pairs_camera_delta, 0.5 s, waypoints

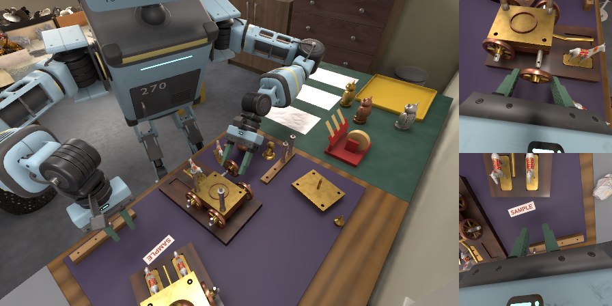R -246 176 568, 15 75 65, -72 53 -45, 29. L 11 43 774, -35 94 5, -74 -31 60, 63. Base. Camera 1399, -3 -71 -70

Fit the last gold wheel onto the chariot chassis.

R: position x=+0 y=+0 z=+0 | L: position x=-13 y=+9 z=-11 rotation rx=+0.0 ry=-0.1 rz=+0.0 grip=-10 | base forward=+0 left=+0 turn_left=+0.0
